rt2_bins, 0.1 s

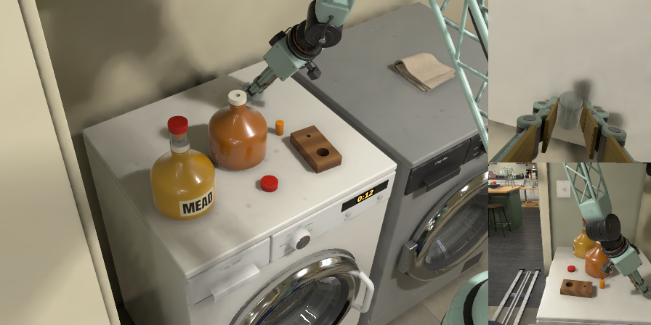R 936 -88 32, 55 17 -82, -29 96 0, 35. Camera -151 669 1020, 60 -40 -69, -55 -83 0

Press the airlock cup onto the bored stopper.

0 128 128 128 128 128 128 255
